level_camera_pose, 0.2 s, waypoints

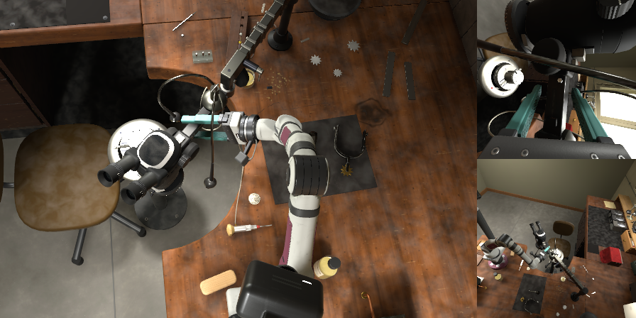R -45 1127 475, -91 37 16, -33 -91 23, 55. Camera 2221, 6 94 33, 100 -6 0
R489782369409537516467409523055

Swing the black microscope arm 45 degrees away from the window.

R491781369409537518467409524080
